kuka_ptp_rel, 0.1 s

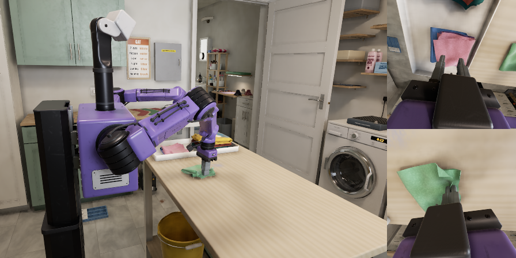R joints 118 -10 48 76 -24 -65 65, 484 90 859, -1 6 -100, 22 -97 -6, 2. L joints 140 77 45 102 -43 -112 59, 464 432 972, 0 0 -100, 3 -100 0, 32. Torso joints 697. Base. Camera -8 -959 1357, 37 90 -24, 93 -37 2

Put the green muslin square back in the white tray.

R: PTP_REL {A1 0.06, A2 1.45, A3 0.59, A4 0.88, A5 0.05, A6 0.86, A7 -0.96}
R: GRIP(0.0)
L: PTP_REL {A1 0.01, A2 -0.03, A3 0.00, A4 0.03, A5 0.01, A6 -0.01, A7 0.05}
